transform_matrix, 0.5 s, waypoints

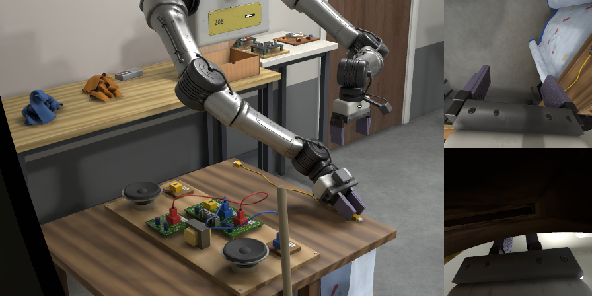R 709 -183 22, 85 -3 -53, 3 100 0, 25. L 517 28 106, 0 0 -100, 0 -100 0, 94. Base. Camera 1651 -1389 807, -71 60 -38, 65 76 -2
right matrix: -0.529 0.030 0.848 0.709 0.015 1.000 -0.026 -0.183 -0.848 -0.001 -0.529 0.022; gripper: 0.025
left matrix: 1.000 0.000 0.000 0.517 0.000 -1.000 0.000 0.028 0.000 0.000 -1.000 0.106; gripper: 0.094
base: 0.000 0.000 0.000

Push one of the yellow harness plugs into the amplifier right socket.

right matrix: -0.529 0.030 0.848 0.708 0.016 1.000 -0.025 -0.184 -0.848 0.000 -0.529 0.021; gripper: 0.000
